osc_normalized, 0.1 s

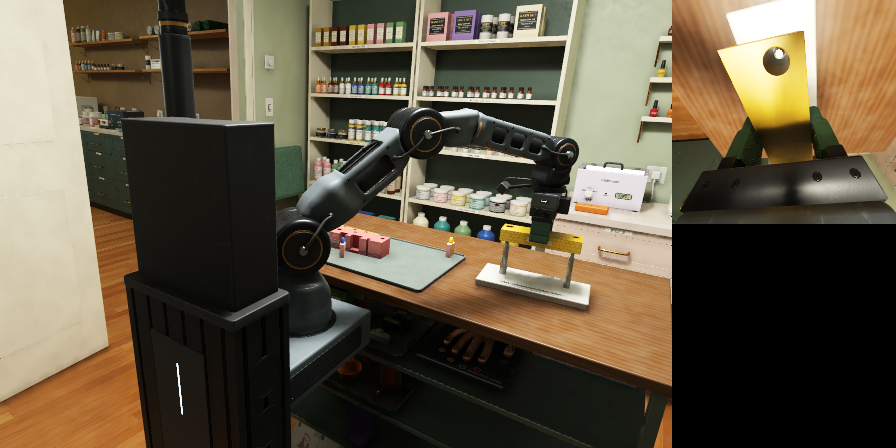R 500 -343 139, 0 -1 -100, 100 6 0, 55. Base. Camera -560 -492 432, 79 54 -28, 57 -82 3

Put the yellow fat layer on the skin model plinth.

[0.000, 0.005, -0.024, 0.000, 0.000, 0.000, 0.03, 0.000, 0.000, 0.000]
